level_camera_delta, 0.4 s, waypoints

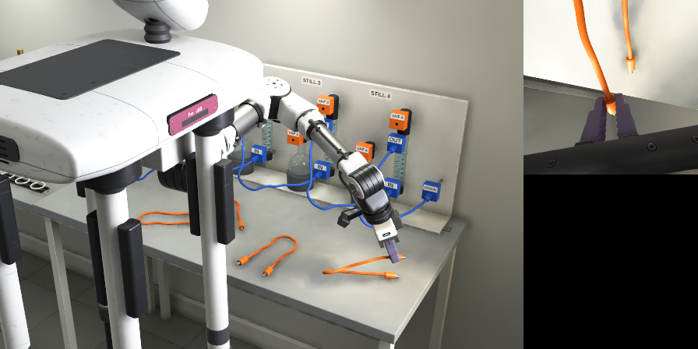R 325 894 1371, 38 92 7, -7 -5 100, 14. Base. Camera 999, 0 44 90, 100 -1 0

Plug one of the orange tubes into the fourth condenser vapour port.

R501372585515454522486
